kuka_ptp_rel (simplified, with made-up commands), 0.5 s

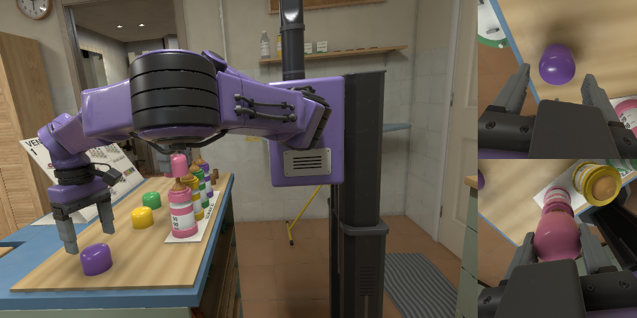R joints 124 -11 80 80 96 98 -99, 354 168 194, 0 0 -100, -42 -91 0, 56. L joints 114 59 61 101 -50 -96 45, 509 299 81, -1 0 -100, -39 -92 0, 72. Torso joints 730. Base. Camera 137 784 344, 10 -97 -23, -99 -8 -8

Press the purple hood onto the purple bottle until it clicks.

R: PTP_REL {A1 -1.39, A2 0.21, A3 -0.80, A4 1.19, A5 -0.59, A6 -1.74, A7 1.32}
R: GRIP(46.3)
L: PTP_REL {A1 -0.05, A2 -0.07, A3 0.02, A4 -0.10, A5 0.02, A6 0.00, A7 -0.03}
